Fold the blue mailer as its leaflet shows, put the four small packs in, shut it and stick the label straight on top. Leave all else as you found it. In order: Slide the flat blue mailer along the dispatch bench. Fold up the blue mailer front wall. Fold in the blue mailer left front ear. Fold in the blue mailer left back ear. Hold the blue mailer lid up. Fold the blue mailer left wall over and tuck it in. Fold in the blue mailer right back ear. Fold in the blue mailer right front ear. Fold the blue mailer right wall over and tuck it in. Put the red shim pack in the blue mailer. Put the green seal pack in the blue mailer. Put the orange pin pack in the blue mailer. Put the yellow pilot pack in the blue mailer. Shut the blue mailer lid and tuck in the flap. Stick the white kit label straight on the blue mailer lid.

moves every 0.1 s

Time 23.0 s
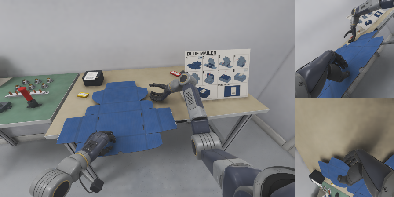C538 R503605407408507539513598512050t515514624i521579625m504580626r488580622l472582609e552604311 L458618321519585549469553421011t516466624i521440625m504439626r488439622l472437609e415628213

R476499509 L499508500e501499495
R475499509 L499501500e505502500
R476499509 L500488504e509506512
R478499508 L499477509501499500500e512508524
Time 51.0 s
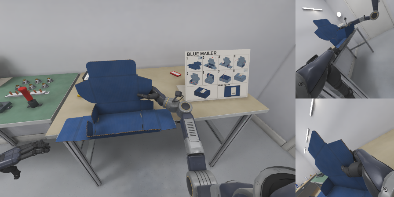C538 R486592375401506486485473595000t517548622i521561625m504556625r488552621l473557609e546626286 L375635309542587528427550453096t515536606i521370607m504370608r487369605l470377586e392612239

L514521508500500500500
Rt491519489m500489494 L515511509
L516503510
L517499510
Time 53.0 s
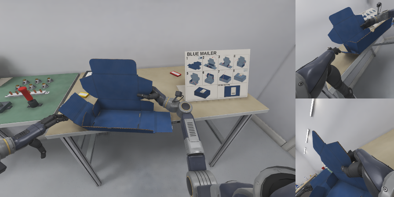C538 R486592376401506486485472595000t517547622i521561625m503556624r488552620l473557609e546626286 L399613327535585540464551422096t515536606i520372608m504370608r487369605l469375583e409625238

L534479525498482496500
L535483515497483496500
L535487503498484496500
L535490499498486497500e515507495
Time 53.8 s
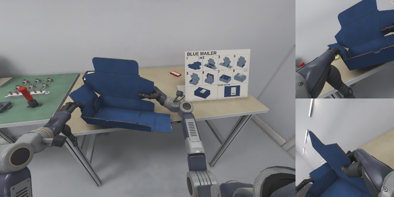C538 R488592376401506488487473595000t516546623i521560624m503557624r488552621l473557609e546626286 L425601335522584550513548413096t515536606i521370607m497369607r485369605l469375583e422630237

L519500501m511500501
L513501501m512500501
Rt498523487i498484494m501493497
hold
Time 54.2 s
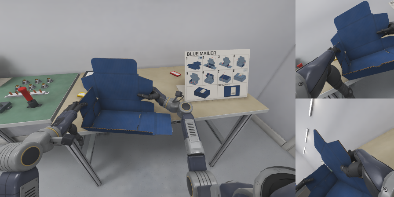C538 R486593376401506487486473595000t520547622i522562625m504556625r488551620l473557609e546626286 L430600335522584549511548413096t515536606i522370607m505369608r487369604l469375583e422630238

Li498500500m505501500
hold
Lm504501500
Rt496522488m500492496 L503501497499499500500i497500500
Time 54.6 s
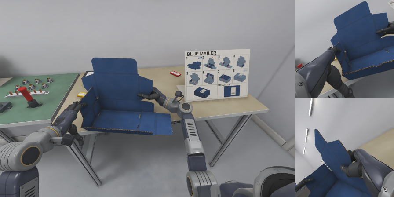C538 R486593376401506487485473595000t520548622i520561625m504556625r488551620l473557609e546626286 L430600335522584549511548413096t515536606i522370607m505370608r487369604l469375583e422630238

L506501493499497500500
L509500490499496500500
L510500487500494500500m503501501
L512500486500493500500i497500500
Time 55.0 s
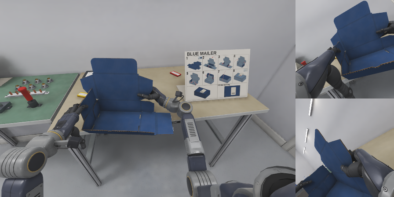C538 R486593375401506487485473595000t520548622i520562625m504556624r488551620l473557609e546626286 L432601332519585550516547413096t515536606i522370607m505369608r487369604l469375583e426632236

Rt495521488i500483494 L514500486500493500500
L513500488500494500500
L512500489499495500500m503501501
L510500491499496500500
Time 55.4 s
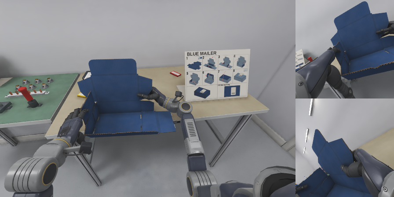C538 R486593375401506486485473595000t520549622i520562625m504556624r488551620l473557609e546626286 L438601326513585552527547416096t515536606i521370607m504369608r487369604l469375583e432633232

Rt494520489 L508500494500497500500
L505500497
L503500499500500501500
L501500499
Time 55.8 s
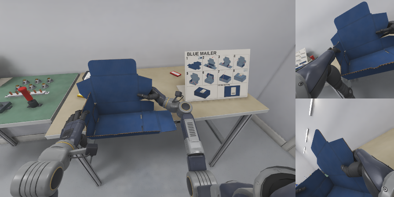C538 R486593375401506486485473595000t519549622i520562625m504556624r488551620l473557609e546626286 L440601325511585552530548417096t515536606i520370607m504369608r487369604l469375583e434633231

Rt493520489i500482493m501492496 Lm504502501
Li502504504m504502500
Li502504505
Rt492520489
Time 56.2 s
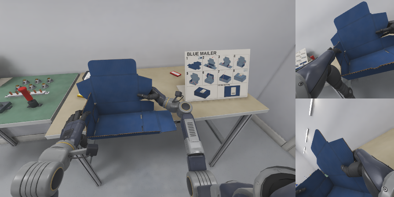C538 R486593375401506486485473595000t519549622i520562625m504556624r488551620l473557609e546626286 L440601324511585552529548417096t515536606i523373610m504370608r487369604l469375583e434634231

Li500500501m503500500
hold
Li500499500
Rt491519489 Li501500501
Li501501501m502501501
hold
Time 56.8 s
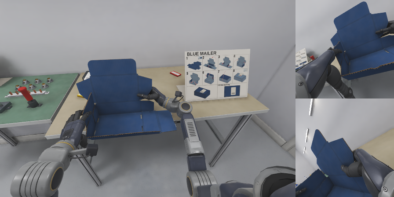C538 R486593375401506486485474595000t519549622i520562625m504556624r488551620l473557609e546626286 L440601324511585552529548417096t515536606i525374612m505371609r487369604l469375583e434633231

hold
Li498505504m503500500
Rt490519489
Li498504503
Li499499500
Li500496498m502501501
hold
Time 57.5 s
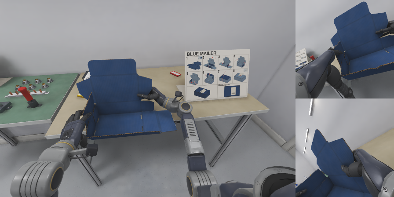C538 R486593375401506486485473595000t518549622i520562625m504556624r488551620l473557609e546626286 L440601324511585552529548417096t515536606i523375614m506371609r487369604l469375583e434634231

Rt489518489r500499500 Li500499499m501502501
hold
hold
L500499497i498502502m502499500
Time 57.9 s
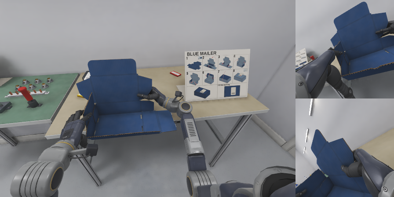C538 R486593375401506486485474595000t518548622i520562625m504556624r488551620l473557609e546626286 L440601324511585552529548417096t515536606i523378616m506372609r487369604l469375583e434634231

Rr500501500 L500498494i498502502
L500496492
L499496491m502501500
L499496490i500499500
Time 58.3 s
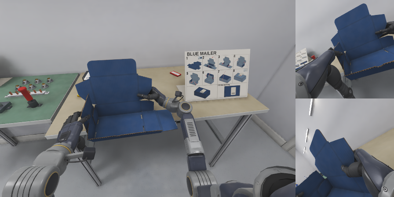C538 R486593375401506486485474595000t518549622i520562625m504556624r488552620l473557609e546626286 L440599321511585552529547417096t515536606i522381618m506372610r487369604l469375583e434634230

L499496491i500497498
Li500496498
Lm502501500
Li499499500
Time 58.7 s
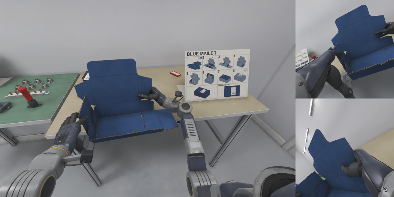C538 R486593375401506486485474595000t518549621i520562625m504556624r488552620l473557609e546626286 L439599319511585552529547417096t515536606i523378616m505372609r487369604l469375583e435634229

hold
L500500499
L495504498499500503500
L490508497499500504500m502501501
L487508497500500498500i500499499
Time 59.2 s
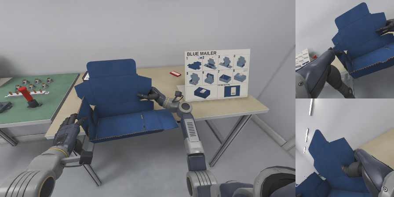C538 R486593375401506486485474595000t518549621i520562625m504556624r488552620l473557609e546626286 L437601319508585551528548417096t515536606i522379617m506372609r487369604l469375583e437634227

L485505496502500490500
L484505496503500484500
L484507496504500480500i499499500
L485508496504500479500
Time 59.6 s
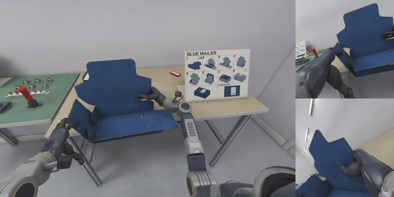C538 R486593375401506486485474595000t518549621i520562625m504556624r488552620l473557609e546626286 L431603317526579555538544419096t515536606i523378616m506372609r487369604l469375583e444634222

L486508497504500480500
L490507498503500484500i499502501
Rt489517490i501481492m500491496r500499500 L494505498502500490500
L498502499501500495500m501500500
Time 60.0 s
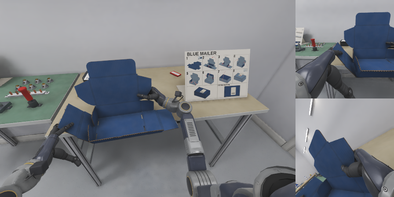C538 R486593375401506486485474595000t518549621i520562625m504556624r488552620l473557609e546626286 L427605317543569558548538421096t515536606i523378616m506373610r487369604l469375583e449634219

Li499500500
Rt489518490i499483493 Li499499500
hold
L500500500
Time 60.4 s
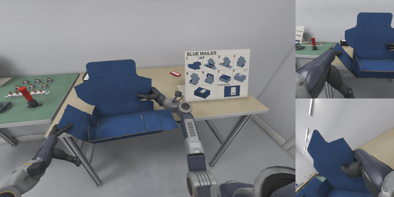C538 R486593375401507486485474595000t518548622i522562625m503556624r488552620l473557609e546626286 L426605316545567559549537421096t515536606i523378616m506373610r487369604l469375583e449634219

L497500504500502500500
L493500508500504500500
L489500511500505499500
L487500511500505498500
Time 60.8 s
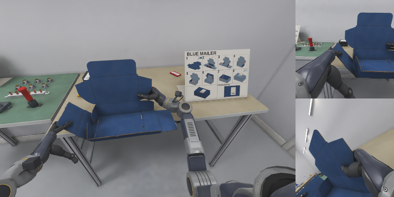C538 R486593375401506486485474595000t518548622i522562625m503556624r488551620l473557609e546626286 L424605320548567557545537419096t515536606i523379617m506373610r487369604l469375583e443634223

L487498506501504497500
L488495500501501496500
L487492497501500495500i500497498
L487491497501500495500
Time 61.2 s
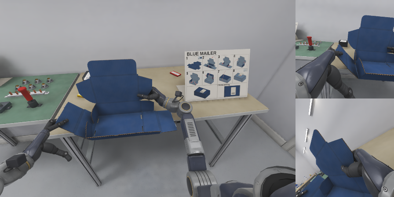C538 R486593375401506486485474595000t518548622i522562625m503556624r488551620l473557609e546626286 L418603321555563555544534417096t515536606i523380617m506373610r487369604l469375583e437634226

L485490497501499496500
L483491497501500496500i499497498
L483490498501500496500i499498499
L483491498501501499500i499499500
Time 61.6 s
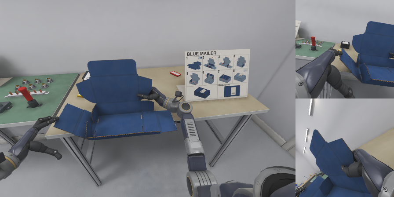C538 R486593375401506486485474595000t518548622i522562625m503556624r488551620l473557609e546626286 L411599320558559556547533418096t515536606i522379617m507373610r487369604l469375583e431633229

L475500499502508508500i499504502m500498499e474494505
L465510500505516516500
L461515500507519520500
L463517501507520522500
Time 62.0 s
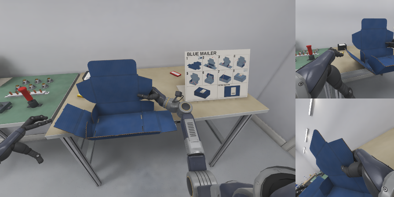C538 R486593375401506486485474595000t518548622i522562625m503556624r488551620l473557609e546626286 L395604320555569548517547413096t515536606i521386621m507371609r487369604l469375583e418629232

L471518501507520522500
L480519502507519520500
L486520502506518520500
L489521503506517520500
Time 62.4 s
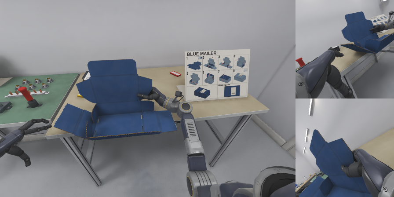C538 R486593375401506486485474595000t518548622i522562625m503556624r488551620l473557609e546626286 L386613320545580541476554420096t515536606i521386621m507371609r487369604l469375583e406623236

L496524503505515517500
L505525503504512513500
L516521504502506508500
L523516503
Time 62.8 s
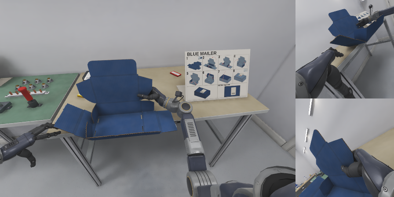C538 R486593375401506486485474595000t518548622i522562625m503556624r488551620l473557609e546626286 L390623322537584539456553427096t515536606i521386621m507371609r487369604l469375583e406623237

L517508501
L506502500
hold
hold
hold
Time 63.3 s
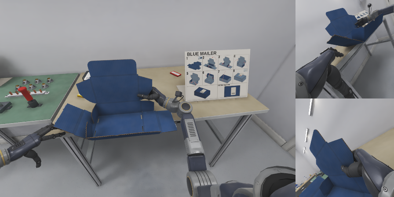C538 R486593375401506486485474595000t518548622i522562625m503556624r488551620l473557609e546626286 L392625322537585539456552427096t515536606i521386621m507371609r487369604l469375583e409625236

L503491505500501500500t500498502i500491495m497500501r500502502l501501502
L504483509t500501500i500484486m497499499r501500500l501500500
L503487507t500501500r500499500
L502494503t500501499m499499499r500499499l500499499
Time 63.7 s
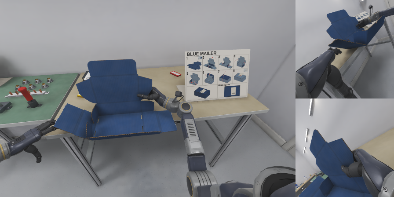C538 R486593375401506486485474595000t518548622i522562625m503556624r488551620l473557609e546626286 L393620325537585538455552427096t515536607i521374611m504370609r488370605l469375584e407623238

L506490505500498500500
R499506497 L513483510499496499500
L521479512498491498500
R499506497 L526478512498486497500e511507497
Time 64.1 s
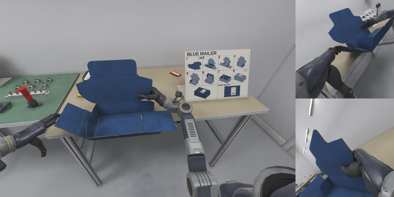C538 R486593375401506486485474595000t518548622i522562625m503556624r488551620l473557609e546626285 L400613329535585540464551422096t515536606i521370607m504370608r488369605l469375583e408624239

R499506496 L531479512498484496500
L534481512498483496500
R499506497 L536484507498483496500
R499506497 L536486501499484496500
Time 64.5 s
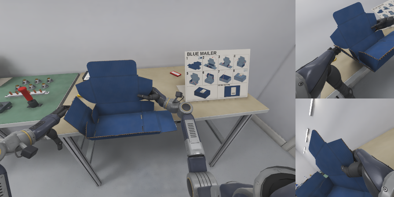C538 R486593374401506486485473595000t518548622i522561625m503556624r488552621l473557609e546627285 L414605334529584545489550414096t515536606i521370607m504370608r488369605l469375583e415628238

R499506497 L533489498499485497500
R498506497 L530492498499487497500i501500500
L524494499499490497500
Ri498483493m502490495 L519496500499493498500
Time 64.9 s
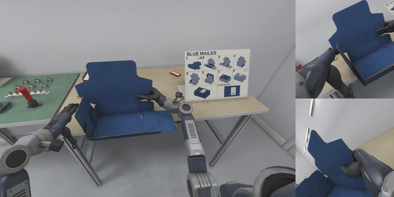C538 R486593374401506486485473595000t518548622i522561625m503556625r488552621l473557609e546627284 L426601333524584549507549413096t515536606i521371607m504370608r488369605l469375583e423631237

L515497500
L512499500
R499506498 L506499500i501499500
L502499500500500500500
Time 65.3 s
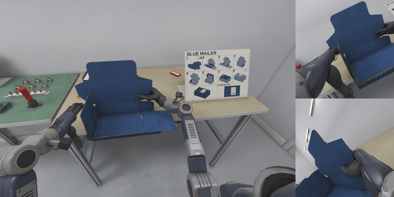C538 R486593374401506486485473595000t518548622i521561625m505556625r488552621l473557609e546627284 L430601334523584549508548413096t515536606i521370607m504370608r488369605l469375583e424631237

hold
L501500499
L502500499500499501500t500497504i501505505m500504504r500504504l501504505
L510497500500494501500t500489509i500513510m500512510r500512510l503510511
L519495500499489502500t500488510i500514511m500512510r500512510l502510511
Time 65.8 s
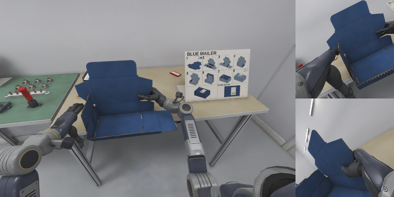C538 R486593374401506486485473595000t518548622i521561625m505556625r488552621l473557609e546627284 L432601334521584550512548413096t515533610i521374611m504374612r488373608l470378588e425631237

L521495500499491503500t500489507i500515510m500513509r500513509l502511510
L517496500499496504500t501493504i501514509m500513508r500513508l500511509
L514498501498500504500i501514508m500513507r500513507l500511508
R498506498 L511499503496502505500t503495503i501515505m500512504r500512504l500510507
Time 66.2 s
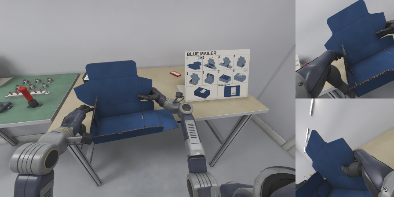C538 R486593374401506486485473595000t518548622i521561625m505556625r488552621l473557609e546627285 L437599334513585550517548414096t512524617i520388621m504388623r488388619l472391599e426630241

R498506497 L509500507493503506500t503500501i501515503m500512501r500512502l501511506
L507500510491503506500t503508495i501511502m500512500r500513500
R498506497 L504501512490501506500i501509501m500512500r500512500
L502501512490499507500i501514501m500513500r500512500
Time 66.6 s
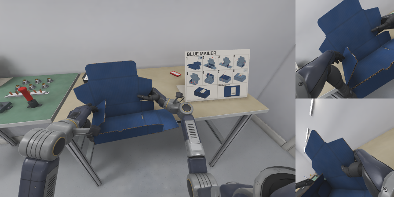C538 R486593373401506486485473595000t518548622i521561625m505556625r488552621l473557609e546627284 L440598337505591540511540409096t514529614i520402625m504405625r488406621l473403606e420625252

R498506497 L501502508491498508500i501514501m500512500r500512500l500503502e488484525
R498506497 L501503504492498508500i501514500m500505500r500505500l500511503
R498506496 L500505499493499509500i500506500m500505500r500505500l500509503
L499505496494502509500i500506500l500507502
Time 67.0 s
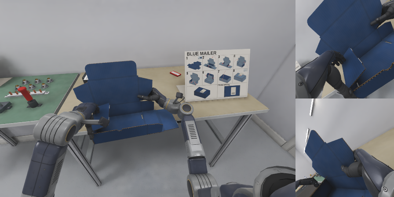C538 R486592373401506486485473595000t518548622i521561625m505557625r488553621l473557609e546627283 L440598339493595531509531405096t515531612i521412625m504416625r488416622l473414610e416619260

Rr501497499 L495504492496512508500i500506500l499500499
L490502489498524507500t500494503r500503500l499502499
L487502492502531508500t500493504i500507500r500501500l499499498
L488502498505533509500t500492504i500508500m500501500
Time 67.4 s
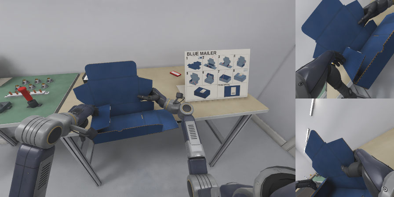C538 R487592372401506486485473595000t518548622i521561625m505557625r488552621l473557609e546627283 L436599336491594533476530408096t515526615i520413625m504418625r488419622l473418610e412620255

L491503507507528509500t500492504i500509500m500503500r500499500
L495502508505516506500t500492504i501510500m500504500l500499500
Lt500491504i500508500
Lt500491503i500507500
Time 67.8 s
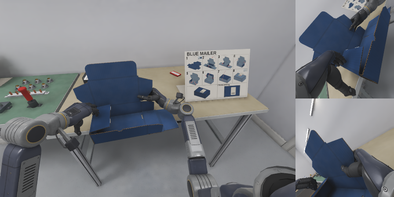C538 R487592372401506486485473595000t518548622i521561625m505556625r488552621l473557609e546627283 L434599338492590542451533420081t515517619i521420625m504422625r488418622l472416609e410621252

R500500500500500500500 L500500500500500500500t500492503i500507500m500501500
Lt500493502i500507499
Lt500492502i500507499m500501499
Lt500490502m500501499
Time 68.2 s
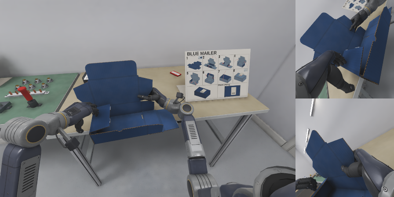C538 R487592372401506486485473595000t517548622i521561625m505556625r488552621l473557609e546627283 L435598338493590543451534420070t515508622i520423625m504423625r488418622l472416609e410621252

Lt500491502i500506500m500502500
Lt501485504m500501500
R499502498 L498503504502504503500t501484504i500506500m500501500
R499506497499499499500 L495507517509513509500t501485503i501507499m500501500
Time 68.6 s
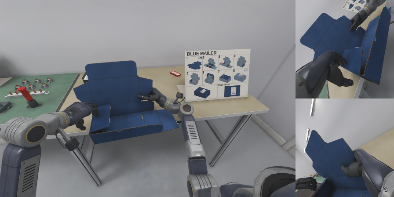C538 R487592372401506486485473595000t517548622i521561625m505556625r488552621l473557609e546627283 L435598339492589544448534422052t515492627i520427625m504425624r488418622l472416609e410621252

R498508497 L494509522512519512500t500489501m500501500
L496508516508519510500t500493500
L498508510504519508500t500494500i500501500m500501500
L499509510502519508500t500495500i500501500
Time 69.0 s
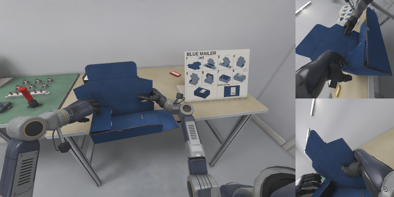C538 R487593372401506486485473595000t518548622i521561625m505556625r488552621l473557609e546627284 L434600347495581558424535445037t516481628i521433623m504425624r488418622l472416609e407620252

L498509511502519508500t500495500i500501500m500501499
L498509511503519508500t500499500i500515498m500516498r500515501l500518501
L498509511503519508500t500508500i500512499m500516499r500522500l500522500
L499509511503519509500t499506498i501497502m500501501r500509500l500508499
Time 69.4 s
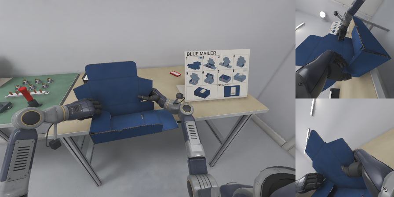C538 R487592372401506486485473595000t518548622i521561625m505556625r488552621l473557609e546627283 L434602351502578562410528467028t516477628i520436624m504433624r488425623l472425610e403615256

L499509510503519509500t499506497i501481502m500484502r500491499l501490499
L500508509503519508500t499505497i501474502m500481502r500487500
L501505506502515506500t500505498i501479500m500487501r500489500l501490500
L500501503501507503500i500487499r500494500l500494500
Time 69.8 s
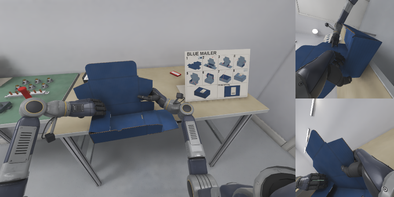C538 R487592372401506486485473595000t518548622i521561625m505556625r488552621l473557609e546627283 L435605355511576564401517497053t515486625i521414626m504421626r488422622l473421609e401609261

L500500500
Li500499499
Li501503500l500499500
Li501505500
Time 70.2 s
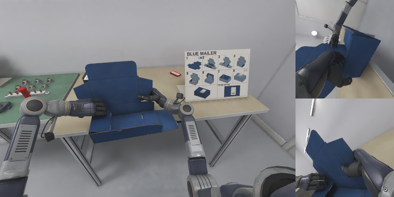C538 R487592372401506486485473595000t518548622i521561625m505556625r488552621l473557609e546627283 L435605355511576564401516499059t515488624i521409625m504419626r487419622l473417610e401609262

Li501507500
L499501500i500508500
Rt490518490r500497498 Li500507501
Li500508501
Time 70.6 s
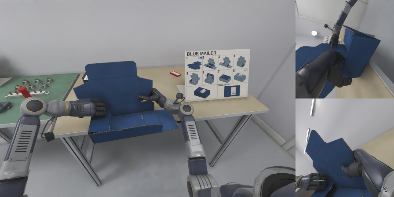C538 R487592372401506486485473595000t518548622i521561625m505556625r488552621l473557609e546627283 L435605355512576564401516499056t515488624i521414625m504419626r487419622l473416609e401609262

Li500508501
Rm500489494r501495498 Li500508500
hold
hold
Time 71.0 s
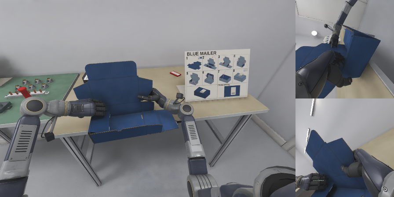C538 R487592372401506486485473595000t518548622i521561625m505556624r489552620l473557609e546627283 L435605355511576564401516499054t515488624i521418626m504419626r487419622l473416609e401609262

Li500506500
L500501499500500501500t500497500i500503500m500504500r500503500l500502500
L502509497501497505500t500488500i500501500m500512500r500512500l500510500
L505518495501494510500i500499500m500513500l500511500
